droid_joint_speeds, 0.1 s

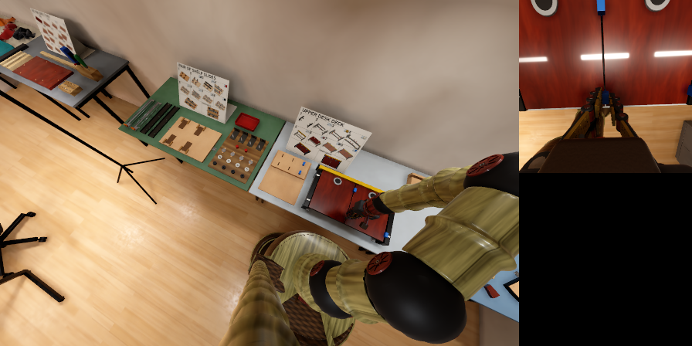R joints 22 12 49 108 0 10 -22, 385 -141 128, 0 0 -100, 0 -100 0, 13. Torso joints 425. Base. Camera 30 216 1053, 36 18 -92, 44 -90 0

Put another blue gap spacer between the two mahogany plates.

[-0.02, 0.10, 0.04, -0.07, 0.01, -0.07, 0.02, 1.00, 0.000, 0.000, 0.000, 0.00]
